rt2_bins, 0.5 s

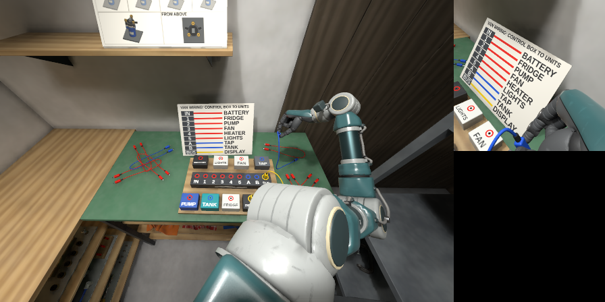R 193 -584 1088, 24 37 -90, 90 -44 6, 0, tips 17 37 124, 16 58 125, 6 45 62, -10 43 56, -22 42 51. Base. Head -54 49. Camera 95 -69 1521, 39 -52 -76, -80 -59 0

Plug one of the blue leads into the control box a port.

0 158 196 68 186 137 170 255 127 128 128 128 128 128 128 128 128 128 128 128 128 128 128 128 128 128 128 128
